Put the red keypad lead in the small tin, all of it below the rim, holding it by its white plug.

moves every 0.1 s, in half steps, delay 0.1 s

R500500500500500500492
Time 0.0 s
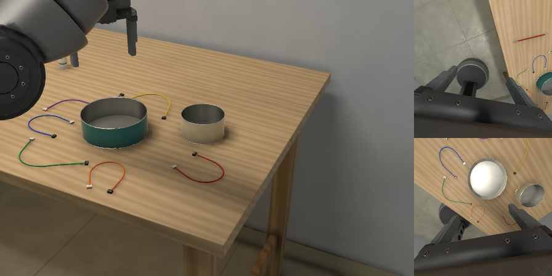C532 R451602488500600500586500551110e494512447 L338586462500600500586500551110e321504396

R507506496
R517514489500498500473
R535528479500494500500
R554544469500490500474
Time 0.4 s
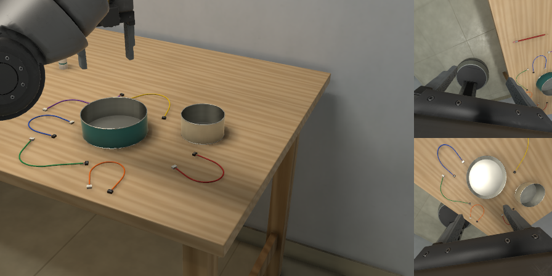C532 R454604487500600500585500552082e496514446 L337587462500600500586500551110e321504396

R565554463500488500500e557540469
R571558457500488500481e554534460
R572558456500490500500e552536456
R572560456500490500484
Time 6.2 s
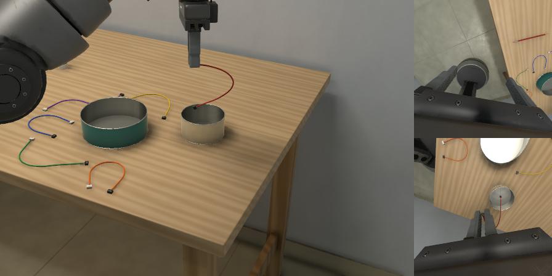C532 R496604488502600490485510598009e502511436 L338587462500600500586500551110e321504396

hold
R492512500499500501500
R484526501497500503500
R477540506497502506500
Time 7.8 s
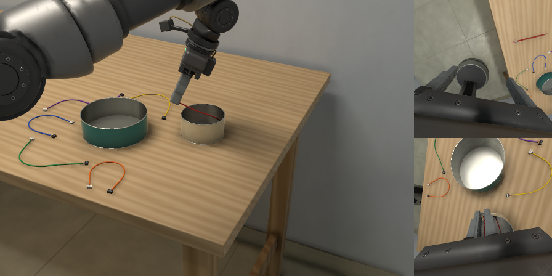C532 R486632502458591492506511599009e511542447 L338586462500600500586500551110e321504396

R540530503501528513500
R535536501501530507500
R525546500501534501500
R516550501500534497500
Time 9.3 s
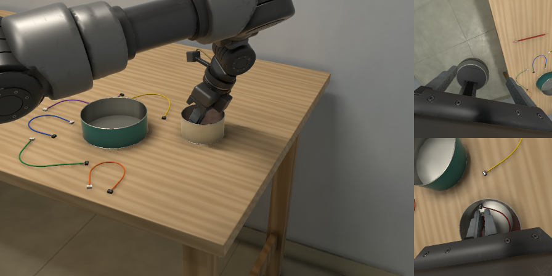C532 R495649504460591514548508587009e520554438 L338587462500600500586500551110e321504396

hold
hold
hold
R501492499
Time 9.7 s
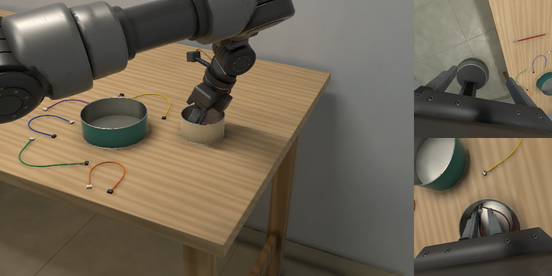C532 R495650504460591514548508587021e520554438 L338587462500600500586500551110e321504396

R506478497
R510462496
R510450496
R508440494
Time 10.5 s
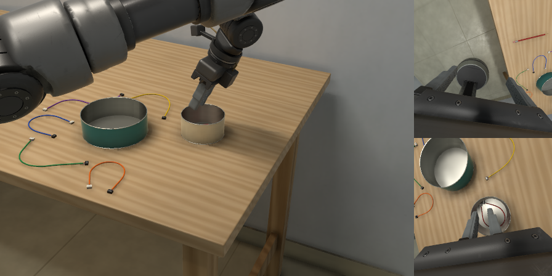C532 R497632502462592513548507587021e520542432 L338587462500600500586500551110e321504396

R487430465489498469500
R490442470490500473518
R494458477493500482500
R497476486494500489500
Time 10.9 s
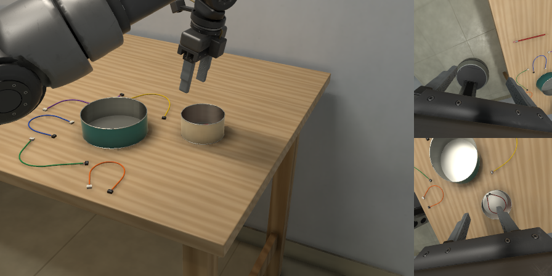C532 R495617495483598506549503587060e516529431 L337587462500600500586500551110e321504396

hold
hold
R500500500500500500500
hold
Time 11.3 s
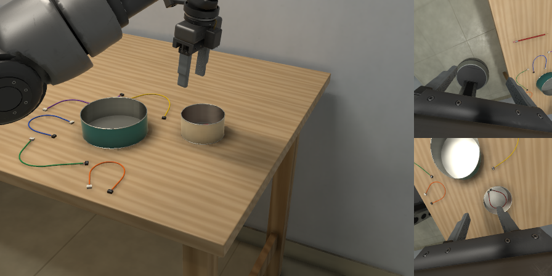C532 R495614493488599504549503587060e514526432 L338587462500600500586500551110e321504396

hold
hold
hold
hold
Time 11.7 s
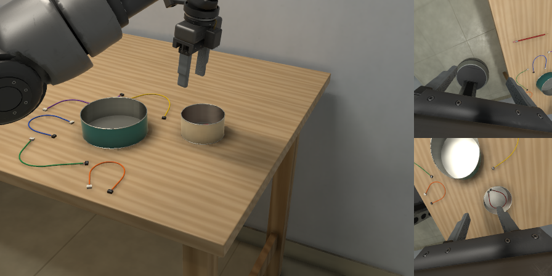C532 R495614493488599504549502587060e514526432 L338586462500600500586500551110e321504396

hold
hold
hold
hold
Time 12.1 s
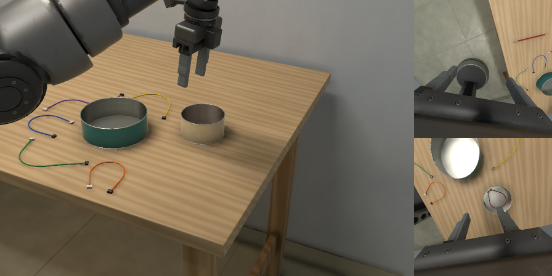C532 R495614493488599504549502587060e514526432 L338587462500600500586500551110e321504396

done
